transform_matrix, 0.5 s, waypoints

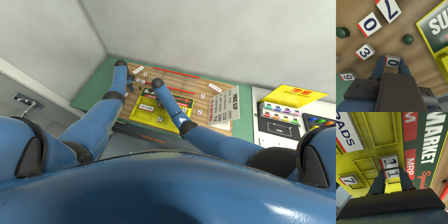R 516 37 857, -4 -17 -98, 97 -26 0, 39. L 679 323 847, 0 0 -100, -90 -43 0, 39. Base. Camera 93 2 1591, 44 1 -90, 3 -100 0
right matrix: 0.253 0.967 -0.043 0.516 0.951 -0.257 -0.170 0.037 -0.175 0.002 -0.985 0.857; gripper: 0.039
left matrix: 0.430 -0.903 0.002 0.679 -0.903 -0.430 -0.004 0.323 0.004 0.000 -1.000 0.847; gripper: 0.039
base: 0.000 0.000 0.000

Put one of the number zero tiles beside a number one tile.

right matrix: 0.253 0.966 -0.041 0.517 0.952 -0.257 -0.168 0.037 -0.173 0.003 -0.985 0.856; gripper: 0.054
left gripper: 0.030
